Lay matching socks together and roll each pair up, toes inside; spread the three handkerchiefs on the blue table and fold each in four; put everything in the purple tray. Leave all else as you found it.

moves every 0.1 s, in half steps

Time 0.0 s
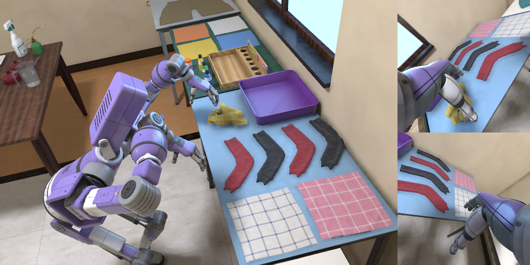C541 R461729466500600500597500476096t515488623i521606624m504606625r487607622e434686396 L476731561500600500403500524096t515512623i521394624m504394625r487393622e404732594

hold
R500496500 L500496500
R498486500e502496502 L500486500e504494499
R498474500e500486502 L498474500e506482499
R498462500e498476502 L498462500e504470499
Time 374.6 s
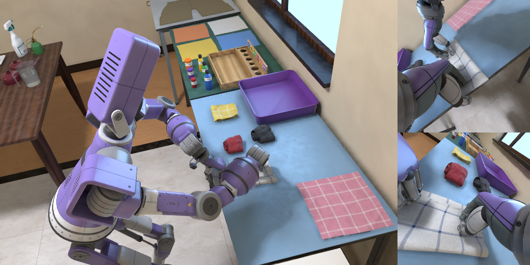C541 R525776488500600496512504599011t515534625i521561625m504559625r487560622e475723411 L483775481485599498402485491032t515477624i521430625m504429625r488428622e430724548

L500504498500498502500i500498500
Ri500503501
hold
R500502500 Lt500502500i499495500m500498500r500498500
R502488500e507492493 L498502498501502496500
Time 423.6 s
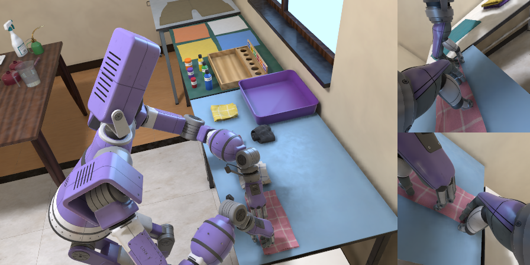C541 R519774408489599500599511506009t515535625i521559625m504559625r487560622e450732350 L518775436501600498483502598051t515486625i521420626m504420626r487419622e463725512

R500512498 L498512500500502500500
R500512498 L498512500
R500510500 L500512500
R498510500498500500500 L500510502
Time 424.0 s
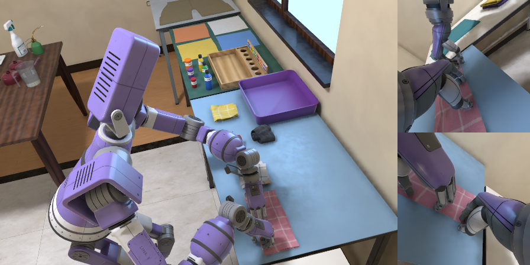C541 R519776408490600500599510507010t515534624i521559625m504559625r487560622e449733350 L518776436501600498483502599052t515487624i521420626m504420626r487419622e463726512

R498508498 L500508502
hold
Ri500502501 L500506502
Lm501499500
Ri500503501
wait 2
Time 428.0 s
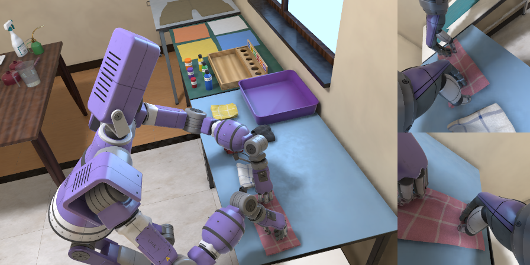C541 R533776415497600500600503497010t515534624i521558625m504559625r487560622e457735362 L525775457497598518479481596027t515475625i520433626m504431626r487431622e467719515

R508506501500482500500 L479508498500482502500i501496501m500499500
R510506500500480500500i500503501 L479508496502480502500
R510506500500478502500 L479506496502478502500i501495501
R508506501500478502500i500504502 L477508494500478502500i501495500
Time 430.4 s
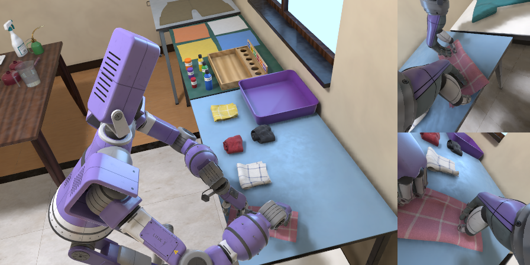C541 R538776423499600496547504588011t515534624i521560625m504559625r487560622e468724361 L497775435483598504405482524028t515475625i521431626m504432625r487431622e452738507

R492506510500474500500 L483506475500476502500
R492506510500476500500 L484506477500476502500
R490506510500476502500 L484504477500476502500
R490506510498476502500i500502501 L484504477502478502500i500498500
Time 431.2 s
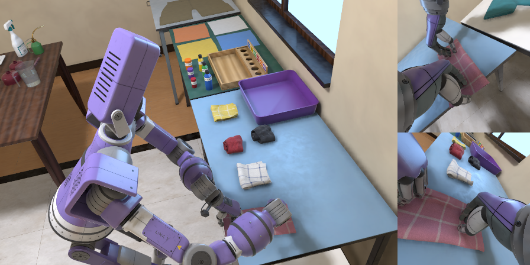C541 R534776427500600497518503598010t515534624i521559625m504560625r487560622e471723364 L492775426481598499402481494028t515475625i521431625m504432625r487431622e450742493

R491506508498482502500 L491506483500482500500
R491506506500484500500 L493506485500484500500i500499501
R492506503500490500500i500504502 L494504491
hold
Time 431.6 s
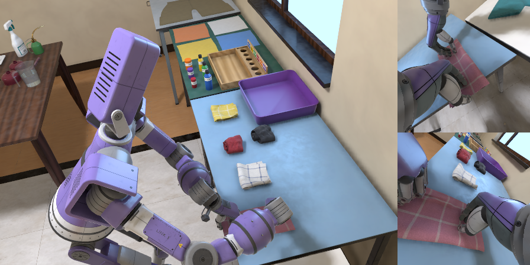C541 R533776428500600497509503600010t515534624i521559626m504560625r487560622e472723366 L491775423482598497403482485028t515475625i521432626m504432625r487431622e449743489

hold
hold
R498496498i500505501 L496504499t500502500i500497500m500498500r500499500
R500486498498500502500t500499500i500506501m500501500r500501500 L494502499502498500500
R502476498i500505500 L492500499502498498500t500503500i501495500m500497500r500497500
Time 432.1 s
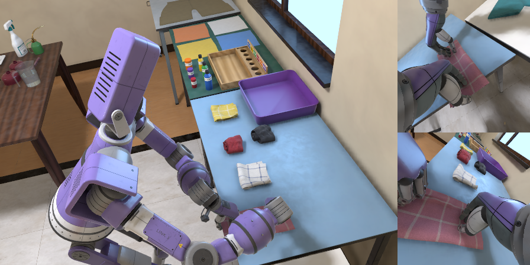C541 R533775427500600496509504600012t515534624i521562627m504560625r487560622e472722366 L491775423482598497403482485029t515475625i521431626m504431625r487430622e448743488

R501472496t500498500i500500499m500502500r500502500 L492500499501498496500r500498500
R503472485i500498499m500501500 L492502499502500489500t500503500i500496500m500497500r500497500
R506474475500502500500t500498500i500499499m500502500r500502500 L494502499503500483500t500502500i500497499m500498500
R507476468500504500500 L493504497504500479500t500503500i500497499m500498500r500498500
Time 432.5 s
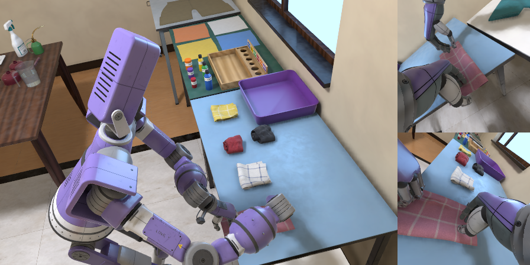C541 R533769425499600496510504599015t515532624i521562626m504562625r487562622e473720363 L490775423490599499402490484037t515479625i521425626m504428625r487427622e447744489

R506476466t500498500i500501500m500502500r500502500 L491506497504500477500i500499500m500498500r500498500
R507476468500504500500 L489506498504500477500t500502500m500498500
R507476468500504500500t500498500i500502500m500502500r500502500 L489506498502500477500t500503500m500497500r500497500
R507476468500504502500 L491504497502500477500
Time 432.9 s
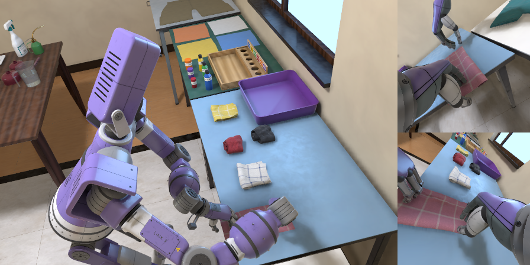C541 R535765419499600496512504599018t514530624i521563626m504564625r487564622e472718359 L488776422504600501401504484041t515481625i521424626m504426626r487425622e445746490

R507476468500504500500t501498500i500502500m500502500r500502500 L494506499504500477500e497502507
R509478462500506500500 L494508499506500475500
R509482458500508500500t500497500i500503500m500502500r500502500 L496508499505500473500
R510482454500510500500t500498500i500502500m500502500 L496508499503502471500
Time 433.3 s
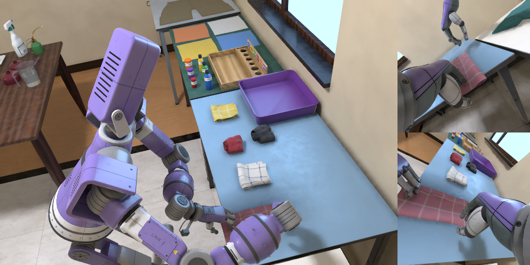C541 R537759410499600496517504599023t515528624i521566625m504566625r487566622e471715355 L488777422524597505404524485044t515483625i521424626m504424626r487423622e444746491

R508482454500510500500t500498500i500502500m500502500r500502500 L496510499503502471500
R510482452498510500500t500498500i500502500m500502500r500502500 L496512499505500471500
R510482454498510500500t500497500i500503500m500503500r500503500 L498510498505500473500
R510482454500510500500 L498510498503500473500e473514495
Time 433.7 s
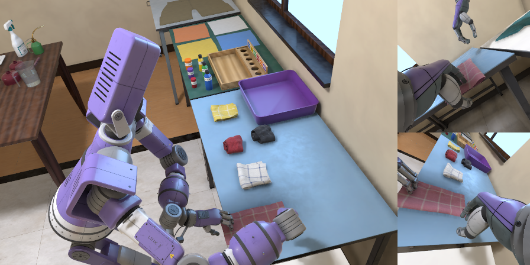C541 R538756402499600496523504597027t515526624i521568625m504568625r487568622e469713351 L488779422541591507410542486044t515483625i521424626m504424626r487423622e442747491

R509484458500508500500 L496510499503500473500t500499500m500501500r500501500e464518494
R506488466500506500500 L496510499502500479500e473514495
R504492479500504500500 L500508500502500487500
R502498487 L502508500501500492500
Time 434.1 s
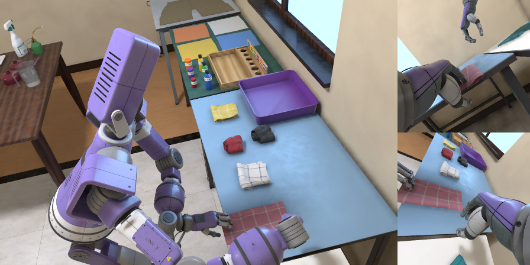C541 R540753394499600496528504596031t515524624i521570625m504570625r487570622e468711348 L488780422556582509419557487042t515482625i521424626m504424626r487424622e436750490

R502498489500502500500 L500508500501500494500
R501498494500502500500 L498506500501500496500
Li500501500
Lm500502500
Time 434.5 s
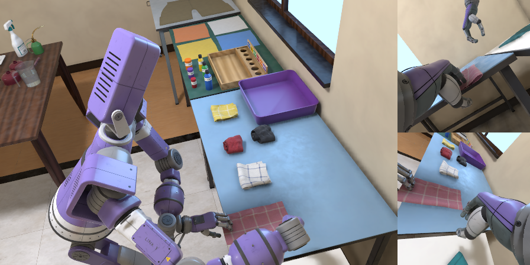C541 R540753392499600496529504595031t515524624i521570625m504570625r487570622e468711347 L488781422559580510421560488043t515482625i521424626m504423626r487424622e436750490

hold
Lt500497500i500504500m500504500r500504500
L504502501t501496499i500503499m500502499r500506500
L507500503500500500500t501489498i500507499m500504499
L507500503t500496500i500505500m500505500r500503500
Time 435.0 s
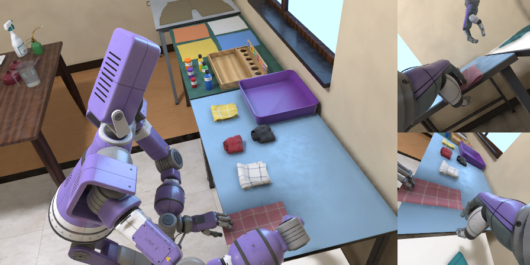C541 R540753392499600496529504595031t515524624i521570625m504570625r487570622e468711347 L489781422560580510421561488033t516475623i521427625m504426625r487429622e436750490

L506500501i500504500r500504500
L504498501t499500501i500504500m500504500
L504498501499500504500t500497500i500505500m500505500r500504500
L504498501t500496500i500505500m500505500
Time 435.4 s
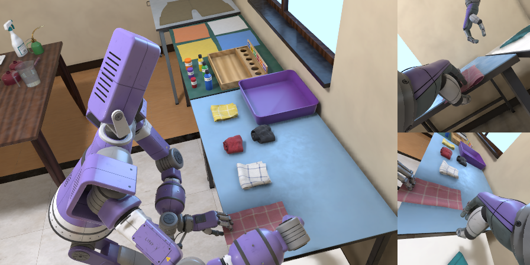C541 R540753392499600496529504595031t515524624i521570625m504570625r487570622e468711347 L490780422559580509421560487028t515474624i521431626m504430625r487434622e437750490

L504498501499500504500t500496500i500505500m500505500r500504500
L504498501499500506500t500496500i500505500m500506500
L504498501499500508500t500496500i500506500m500506500r500504500
L504498501499500508500m500506500
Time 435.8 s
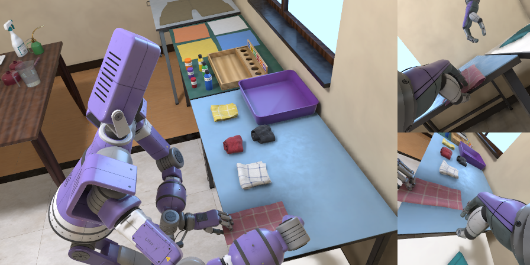C541 R540753392499600496529504595031t515524624i521570625m504570625r487570622e468711347 L490779422556582509419557487019t515469624i521436626m504434626r487438622e437750490

L504496501500500510500t500494498i499506498m500503498r500505500
L504496501498500513500t502482494i499512496m500507497r500505500
L506494501499500514500t503472488i499518493m501510496
L506490501498500513500t503476489
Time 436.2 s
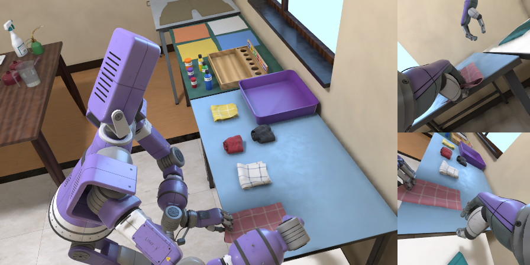C541 R540753392499600496529504595031t515524624i521570625m504570625r487570622e468711347 L491777422549587508414550487000t517456620i521441624m504442623r487443622e438749491

L504490501498500511500
L504490501498500511500t501485493i499515494r500501500
L506488501498500511500t502485493i499516494m500504499r500502500
L504490499499500508500t502485493
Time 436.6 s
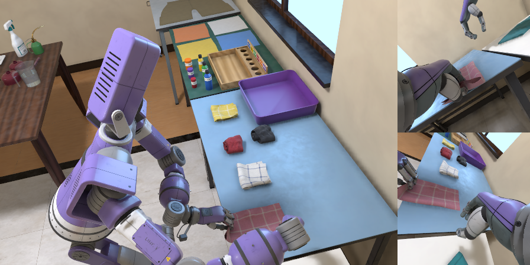C541 R540753392499600496529504595031t515524624i521570625m504570625r487570622e468711347 L492776423542590507411543486000t517453619i522441625m505444623r487444622e439749491

L502492500t502484493i499517494m500505499
L500496500500500502500i498518493m500505498r500502500
L500498500
Li498518493m500505498r500502500e506496501
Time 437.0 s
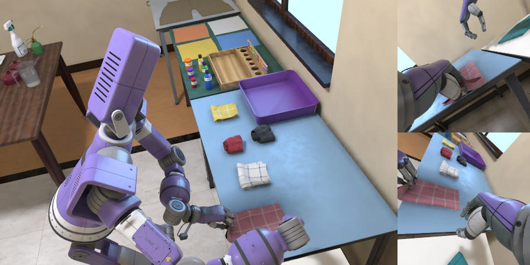C541 R540753392499600496529504595031t515524624i521570625m504570625r487570622e468711347 L492775423541591507410542486000t516453620i521441625m504444624r487446622e439749491

Lt502486494i499517494
Lt502487494i498516494
Lt501488495r500501500
Lt501490496i498515495m500504499
